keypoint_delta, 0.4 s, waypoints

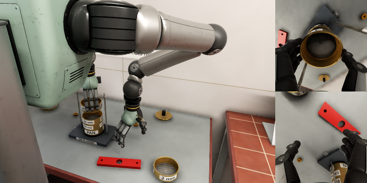R -18 546 672, -1 100 0, -82 -1 -57, 109, tips 0 -64 145, 23 62 147, 0 62 147, -23 62 147. L -223 456 819, -1 100 1, -26 -1 96, 97, tips 0 59 146, 23 -52 147, 0 -56 146, -23 -51 147. Base. Camera 650, 1 43 90, 100 -1 0

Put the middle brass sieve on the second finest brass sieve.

R500500500504500503497500498t500500500i500500500m500500500r500500500 L501529501498502480490499509t500471499i500514500m500520500r500516500 B500500500
